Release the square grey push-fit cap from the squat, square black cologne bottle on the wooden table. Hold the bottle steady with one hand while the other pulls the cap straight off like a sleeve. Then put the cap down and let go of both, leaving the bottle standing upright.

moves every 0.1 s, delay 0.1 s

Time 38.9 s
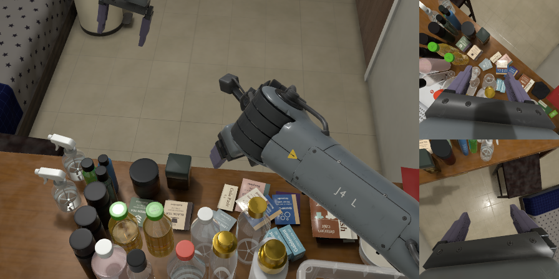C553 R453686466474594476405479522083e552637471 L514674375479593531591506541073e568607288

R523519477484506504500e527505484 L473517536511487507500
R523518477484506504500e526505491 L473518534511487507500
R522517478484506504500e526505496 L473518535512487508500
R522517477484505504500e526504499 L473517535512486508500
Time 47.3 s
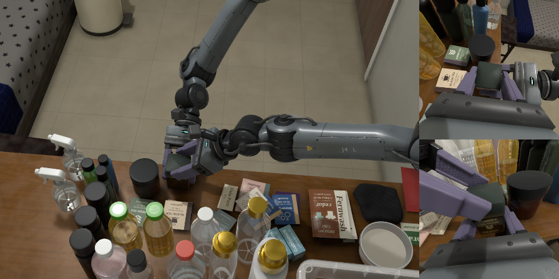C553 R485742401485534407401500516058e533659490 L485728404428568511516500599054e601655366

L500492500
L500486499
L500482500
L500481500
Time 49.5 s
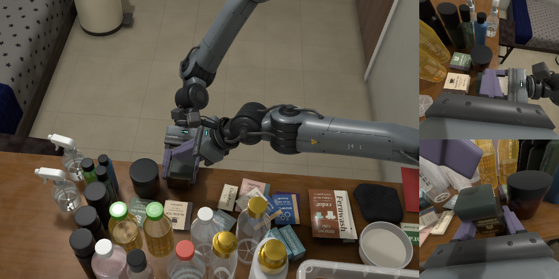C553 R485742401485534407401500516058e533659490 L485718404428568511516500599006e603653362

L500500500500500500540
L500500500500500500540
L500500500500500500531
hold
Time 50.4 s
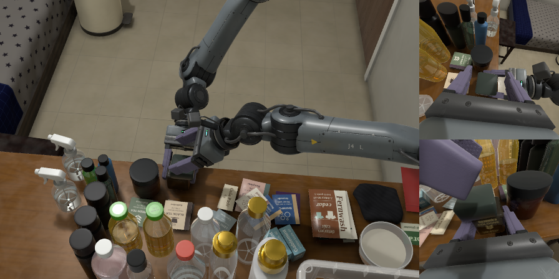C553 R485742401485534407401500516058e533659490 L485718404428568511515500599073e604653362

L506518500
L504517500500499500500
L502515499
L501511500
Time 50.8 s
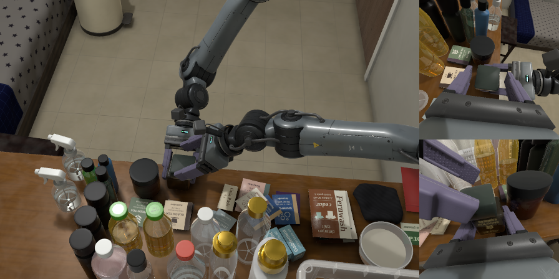C553 R485742401485534407401500516058e533659490 L487725404427568510514500599073e604654364

L500505500
hold
L500500500
L500500500500500500466
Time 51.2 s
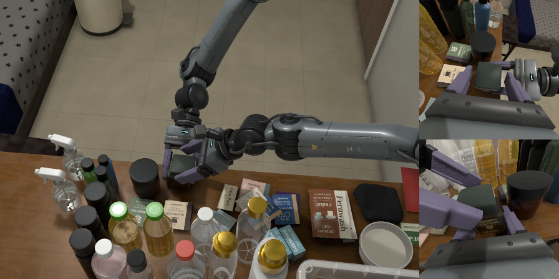C553 R485742401485534407401500516058e533659490 L488729404427568510514500599073e603654365

hold
hold
hold
hold
hold
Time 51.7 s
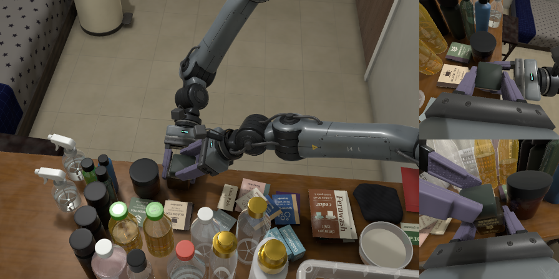C553 R485742401485534407401500516058e533659490 L488729404427568510514500599053e603654365

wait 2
L500497500
L500492500e504500501
L500487500
L501483500
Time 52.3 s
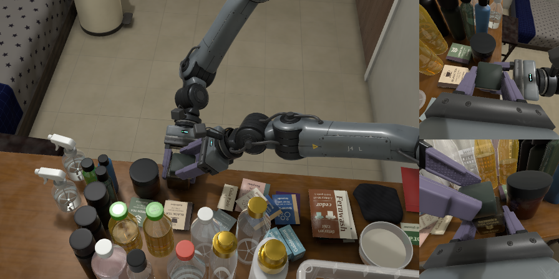C553 R485742401485534407401500515058e533659490 L488727404427568510514500599053e604654365

L500480500
L500482500
L499489500
hold
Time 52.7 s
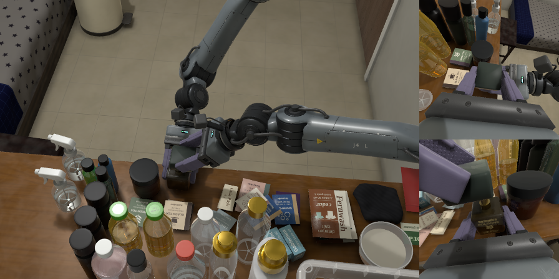C553 R485742401485534407401500515058e533659490 L488719404427568510514500599053e606653363

hold
L500500500
L502500500
L509500500
L520500500
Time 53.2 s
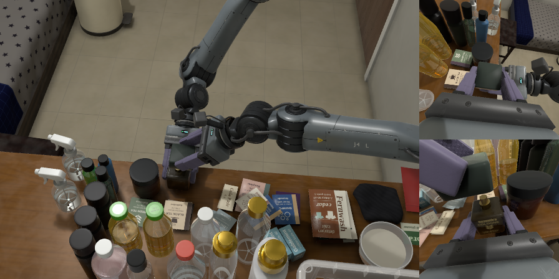C553 R485742401485534407401500516058e533659490 L488718404427568510514500599053e606653363

L534500500500499500500
L545500499
L551501499e537482493
L552503498500499500500
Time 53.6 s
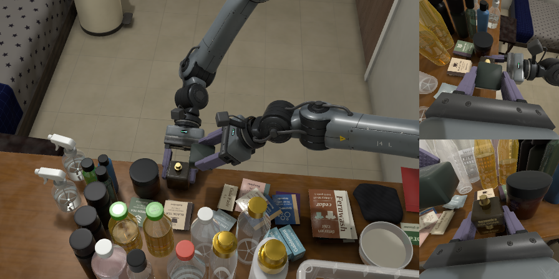C553 R485742401485534407401500515058e533659490 L502718404427568509513500599053e617648359

L552506499
L552509499500499500500
L552512499
L551514499500499500500
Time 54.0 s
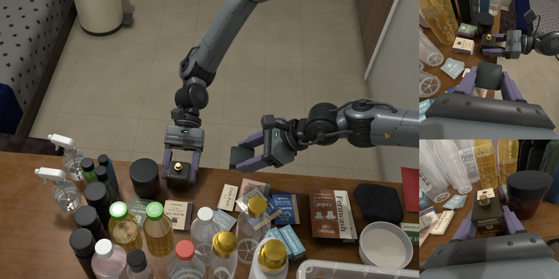C553 R485742401485534407401500516058e532659490 L525720403427568508512500599053e631639356

L550515499500499500500
L548518499500499500500
L537526499
L525533500500499500500
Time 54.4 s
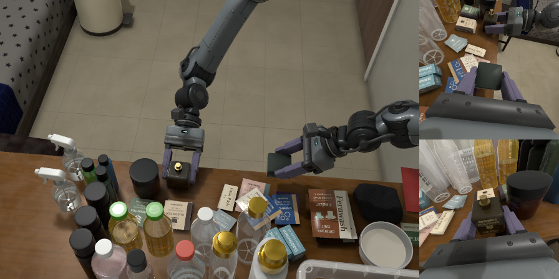C553 R485742401485534407401500516058e532659490 L547727402427568508510500599053e640632356

L512532501
L504526501
L500518500
L500511499
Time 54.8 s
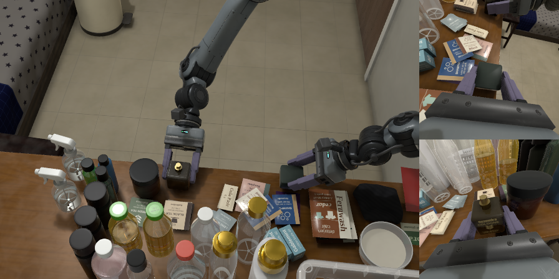C553 R485742401485534407401500516058e533659490 L554740403427568507509500600053e639637362

L500505500
L500501500
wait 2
R500500500500500500510 L500501500500500500513
R500500500500500500508
hold
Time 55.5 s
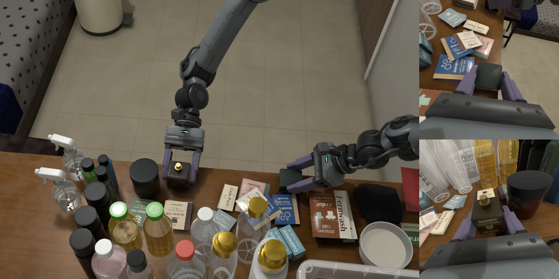C553 R485742401485534407401500516058e533659490 L554743403427568507509500600053e638638363

hold
hold
R499500500
R500498504 L500496500
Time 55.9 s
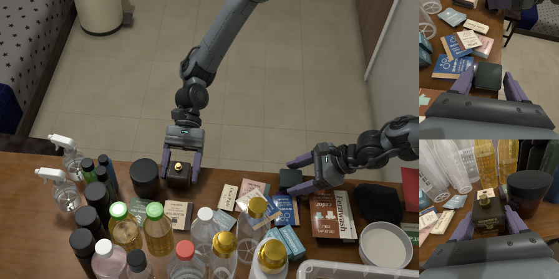C553 R485742401485534407401500516066e533659490 L554743403427568507509500600066e638638363

R501495510 L501489500
R504490520 L504478500
R506484531 L506467499
R507481538500500500528 L506461499500500500528
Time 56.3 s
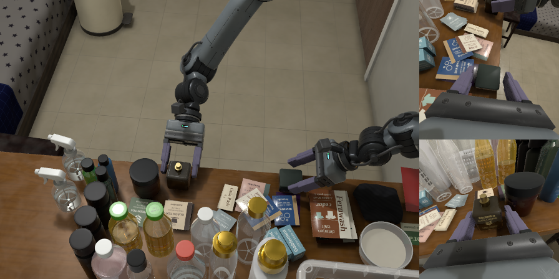C553 R485740406485534407401500515066e539660493 L555738402427568507509500600066e640635360

R507480539 L506459500
R505482533 L504465500
R503487524 L503474499
R501492514 L501485499
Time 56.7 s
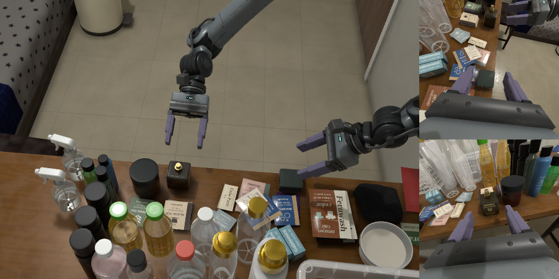C553 R488731422485535407401500515077e553660501 L557721402428569507509500600066e644626353

L500494500
hold
hold
R501500500
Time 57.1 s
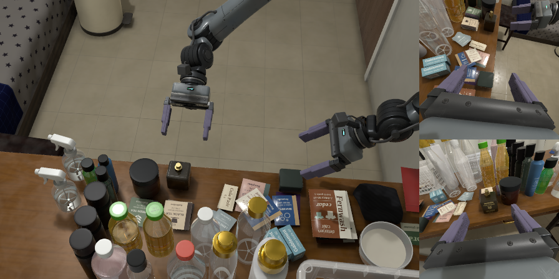C553 R489729426486534407401500515094e555660503 L558717402427568507509500600094e645623351

hold
hold
hold
hold
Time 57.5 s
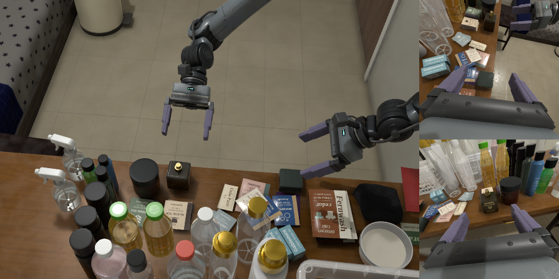C553 R489729426486534407401500515094e555660503 L558717402427568507509500600094e645623351

hold
hold
hold
hold
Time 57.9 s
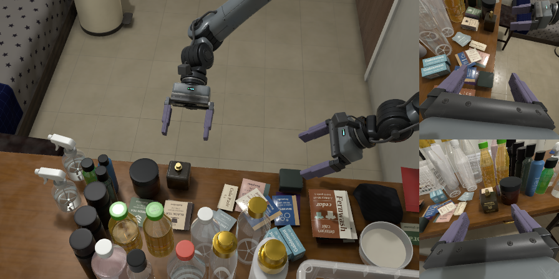C553 R489729426486534407401500515094e555660503 L558717402427568507509500600094e645623351

hold
hold
hold
hold
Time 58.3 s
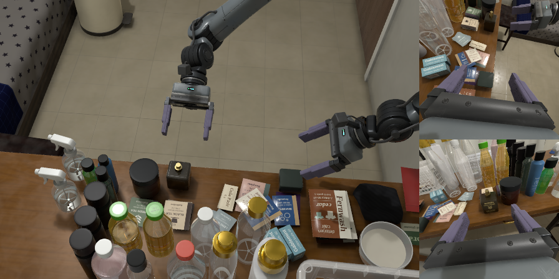C553 R489729426486534407401500515094e555660503 L558717402427568507509500600094e645623351

done
